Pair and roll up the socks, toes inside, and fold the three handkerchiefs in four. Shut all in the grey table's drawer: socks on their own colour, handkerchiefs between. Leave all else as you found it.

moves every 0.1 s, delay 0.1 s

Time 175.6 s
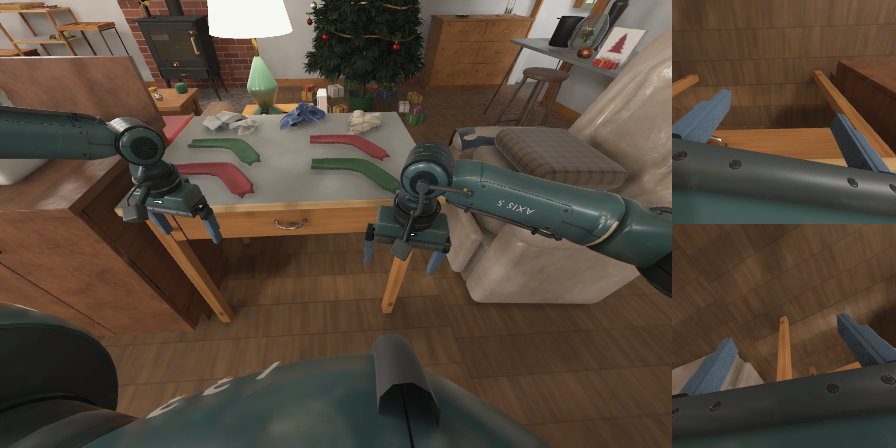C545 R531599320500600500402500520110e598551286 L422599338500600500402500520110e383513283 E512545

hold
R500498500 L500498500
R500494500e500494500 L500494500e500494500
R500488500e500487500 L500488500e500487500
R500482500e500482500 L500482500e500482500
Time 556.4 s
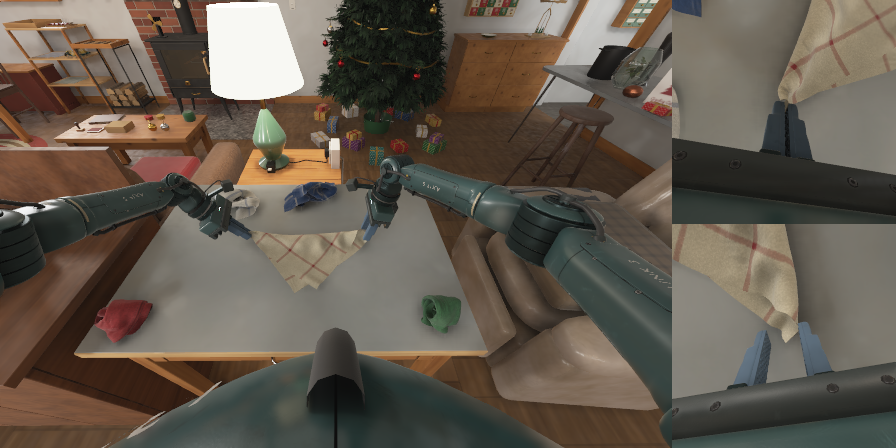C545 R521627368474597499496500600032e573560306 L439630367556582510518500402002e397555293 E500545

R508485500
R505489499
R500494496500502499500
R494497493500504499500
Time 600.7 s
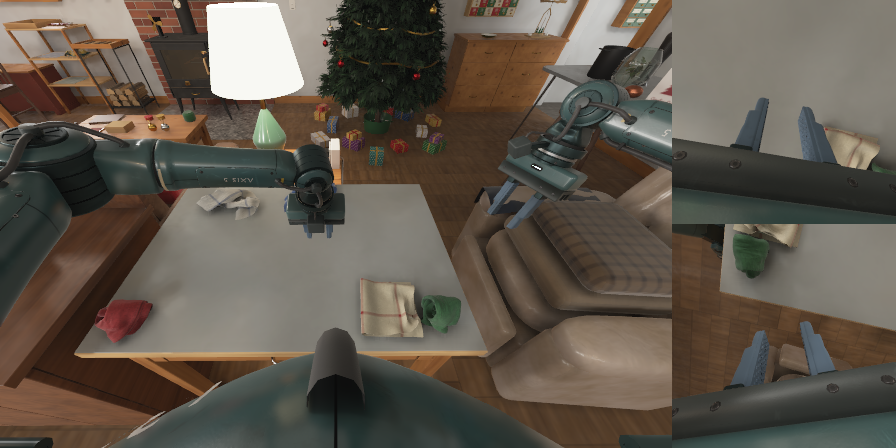C545 R582585338475596488458501591036e623536274 L490606347500597526600500500034e421538307 E500545

R478504505495505513500 L484503521504500500500
R477504505495505514500 L484504522505500500500
R476504505495505514500 L484506522505500500500
R476504505495505514500 L484507522505500500500e496501499
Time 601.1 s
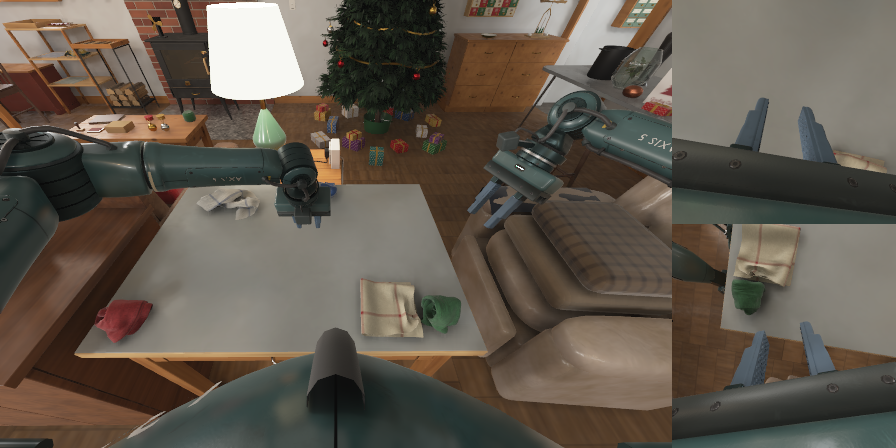C545 R573587340455588483465500594036e621539278 L483608356500595532600500500034e418539306 E500545

R476505505495505514500 L484507524506500501500
R476504505496506515500 L485507524506500500500
R476504505496506515500 L485508523506500500500
R476505505496505515500 L484509523506500500500
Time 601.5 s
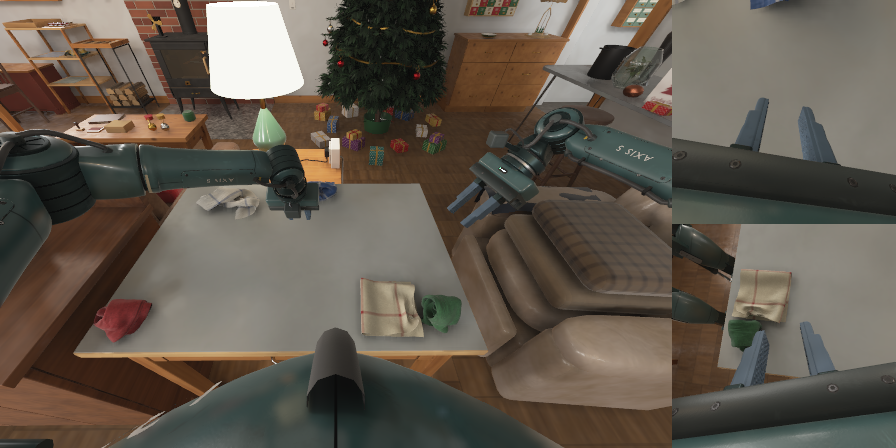C545 R561588343434573482474500596036e618545281 L475611368500591541600500500034e415540305 E500545

R476504505497505514500e495510505 L485509523505500500500
R477504504497505514500e496510502 L486510522505500500500
R478504504497505514500 L487509522506500500500
R479504504497505513500 L487510521505500500500
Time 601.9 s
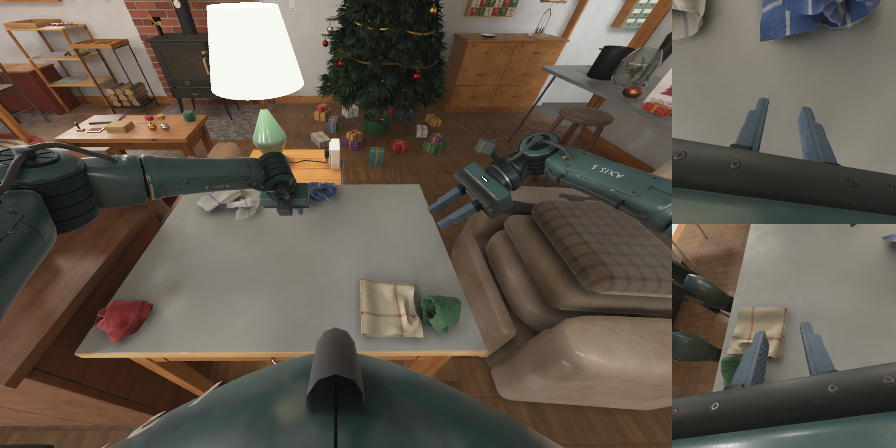C545 R552590344420558483479500598036e617549282 L470615376500588547600500500034e415543305 E500545

R480503504498504512500 L488509520505500500500
R480503504499504512500 L489508518505500500500
R482503504499504511500 L489508517504500500500
R484503503499503510500 L490508516504500500500
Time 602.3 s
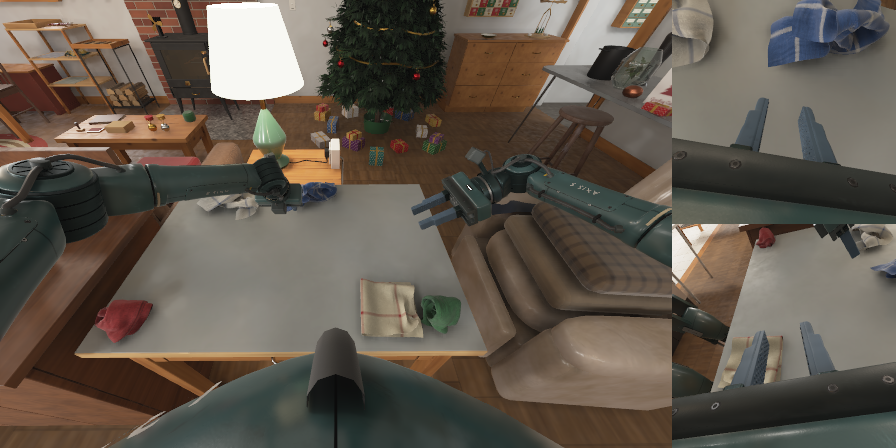C545 R543592346410542487486500599036e615556283 L465619385500585553600500500034e416547305 E500545

R486502503499503509500 L492507514504500500500
R488503502499503508500 L493506512503500500500
R490502502499503506500 L494504511503500500500
R492501502499502505500 L495503508
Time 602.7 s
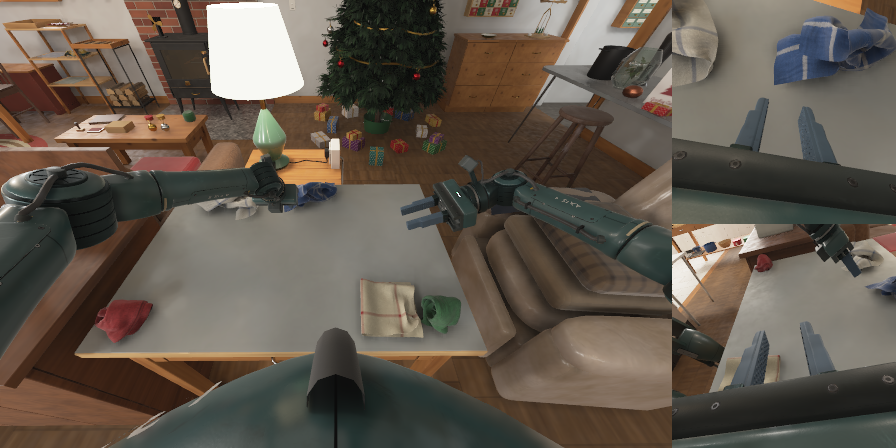C545 R537593348405529490490500600036e612561283 L461622391500582557600500500034e417550305 E500545

R495501501 L497502504
hold
hold
hold
L500504508502497500500
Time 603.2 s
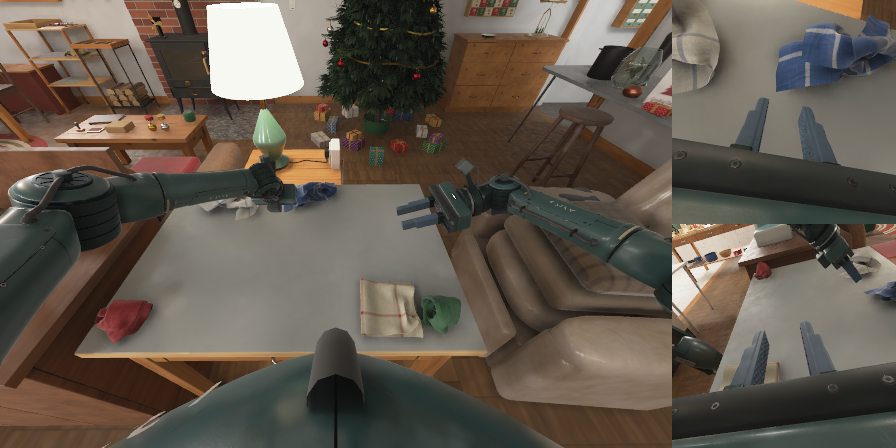C545 R535593348404526491491501600036e612563283 L460623393500581558600500500034e418551305 E500545

L500508516504494500500
L501511521506493500500
L501511523506492500500
L500512520505493500500
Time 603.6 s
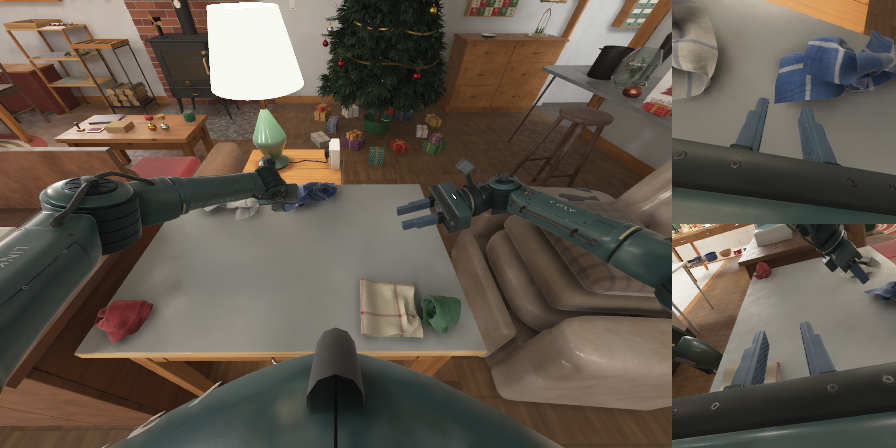C545 R536593348404526491491501600036e612563283 L460626400495578563600500509034e428556306 E500545

L500513515504495500500
L500513510
L500513505
L500512502
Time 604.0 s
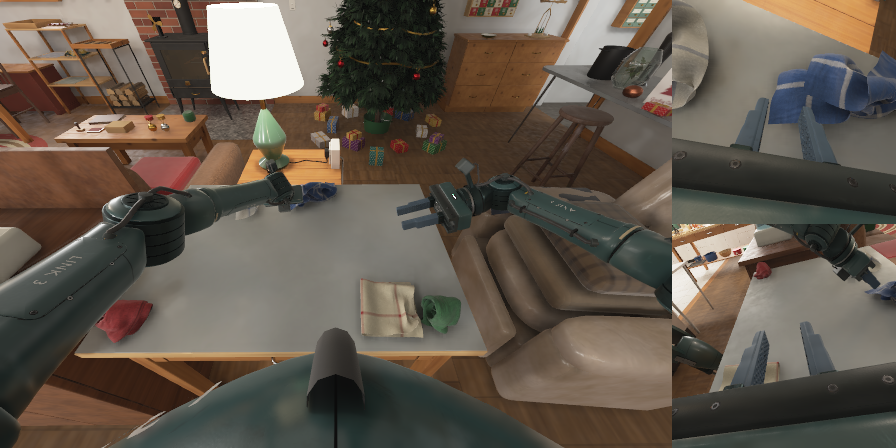C545 R536593348404526491491501600036e612563283 L460631406491575566599499515034e437561306 E500545

L500510501
L500508501
L500505501
L500504500
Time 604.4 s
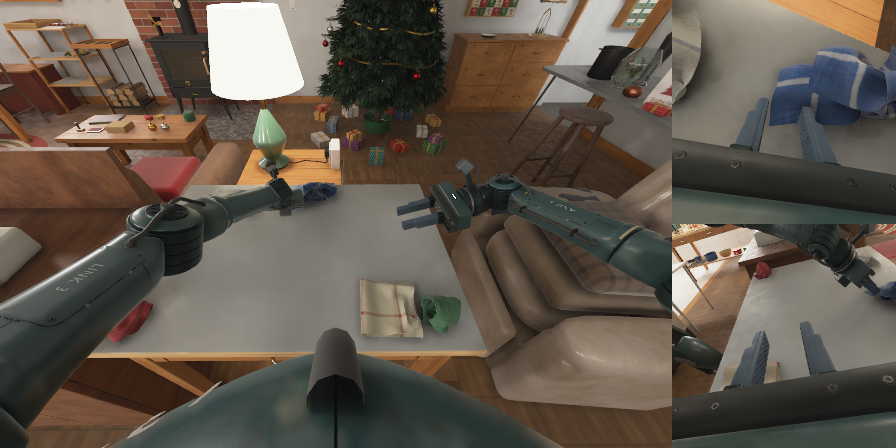C545 R536593348404526491491501600036e612563283 L460636406491575566599499515034e442564305 E500545

L500503500
hold
hold
hold
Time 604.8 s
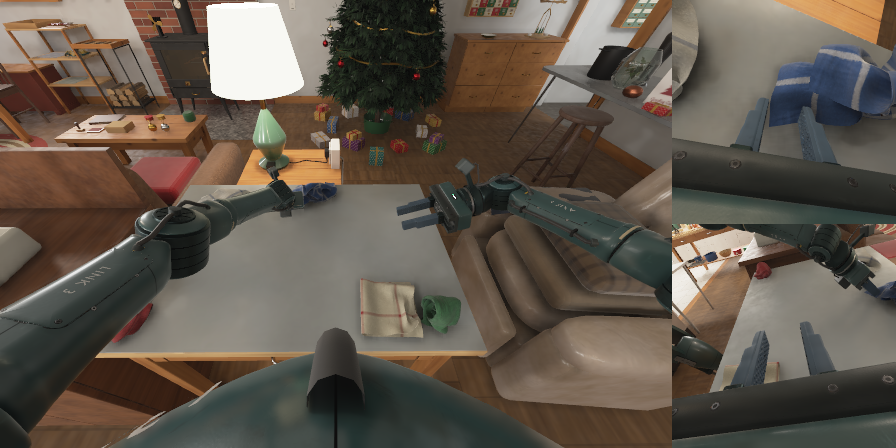C545 R536593348404526491491501600036e612563283 L460637406491575566599499515034e443565305 E500545

hold
hold
L500501500
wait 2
L500502500500500500493
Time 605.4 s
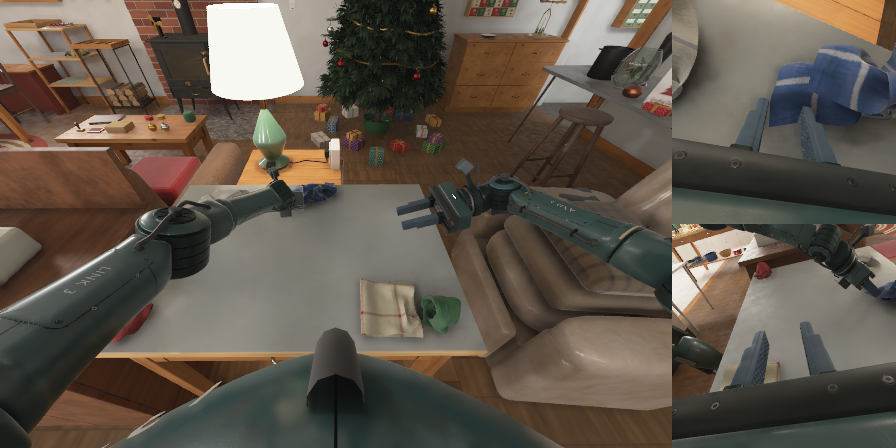C545 R536593348404526491491501600036e612563283 L460637407491575566599499515034e443565305 E500545

hold
L500502499500500500493
hold
L498502500500500500493
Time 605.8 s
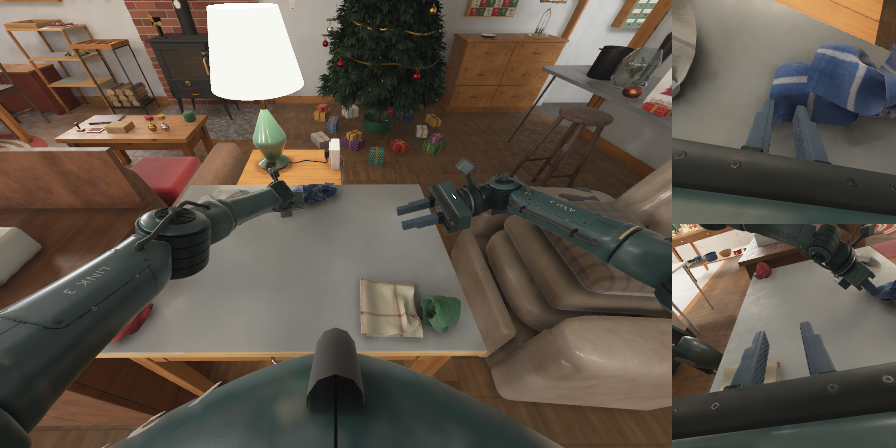C545 R536593348404526491491501600036e612563283 L461637407491574566599498515022e443565305 E500545

hold
L499502499499499500494
hold
L499502500500500501497
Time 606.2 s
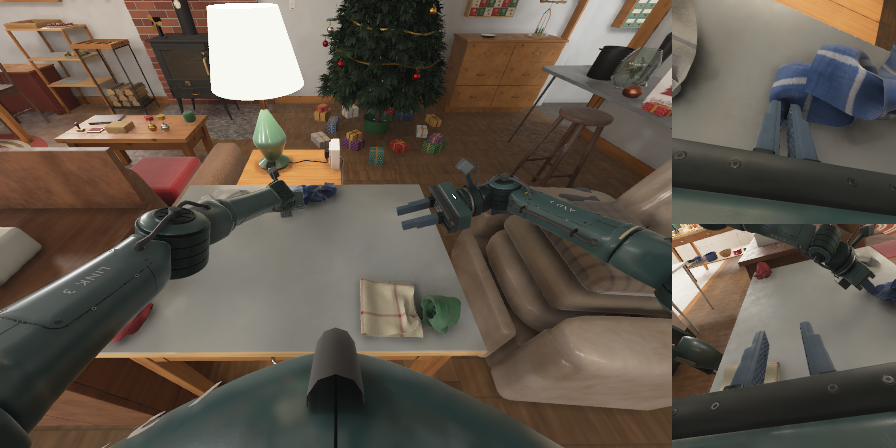C545 R536593348404526491491501600036e612563283 L460637407491574566599498515009e443565305 E500545

hold
L499502499499500500497
hold
hold
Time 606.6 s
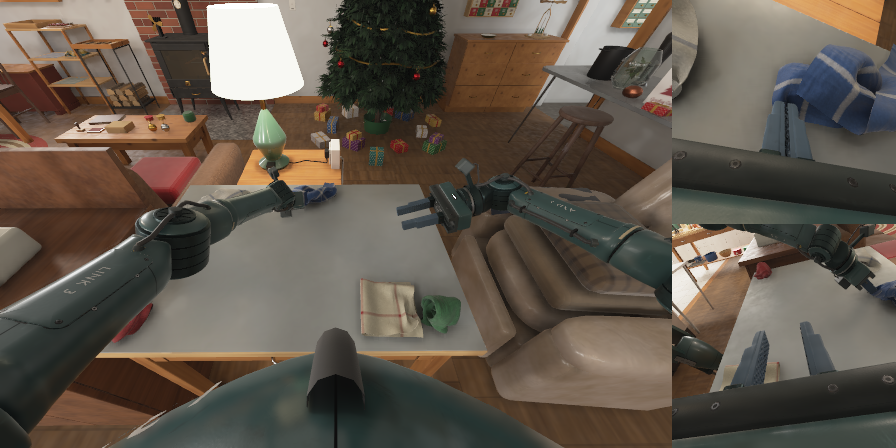C545 R536593348404526491491501600036e612563283 L460637407491574566599498515002e443565305 E500545

hold
hold
L500502500500500500504
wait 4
L500498497499500500500
L500493495
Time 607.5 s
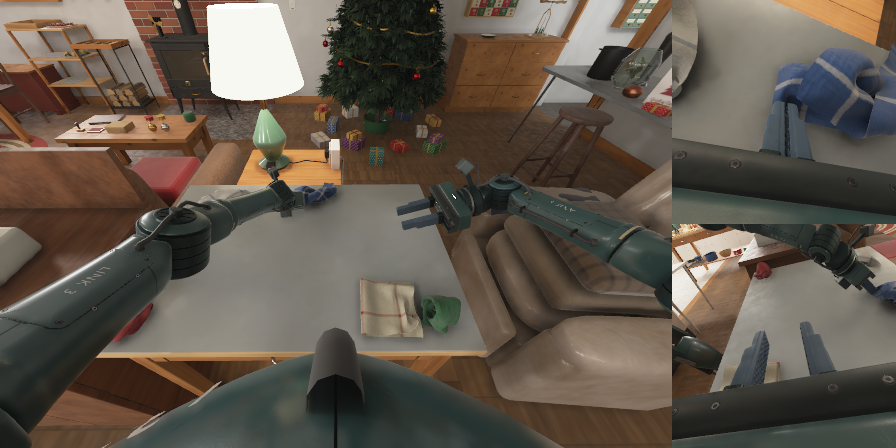C545 R536593348404526491491501600036e612563283 L460637406491574566599498515002e443566305 E500545

L499488494499500500500
L500486492498500500500
L500485492498500500500
L500484491498500499500
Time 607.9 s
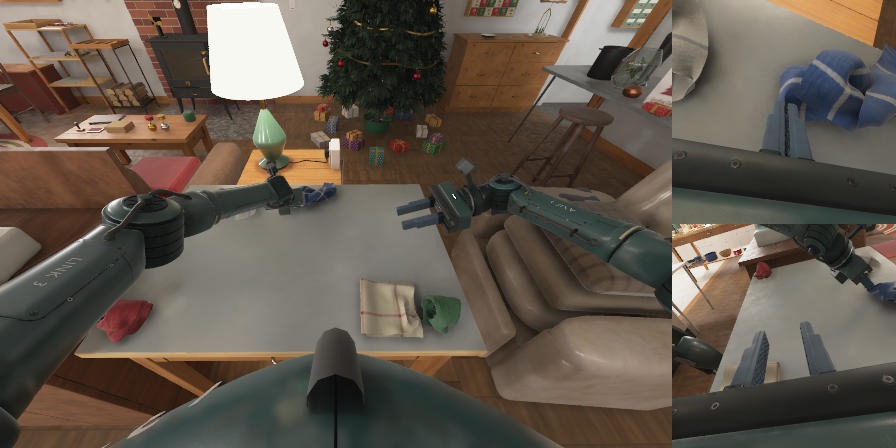C545 R536593348404526491491501600036e612563283 L460632403491576565599499515002e435561306 E500545

L500482489498500499500
L501481488497500500500
L502480487496501500500
L502478485496501499500e483480500
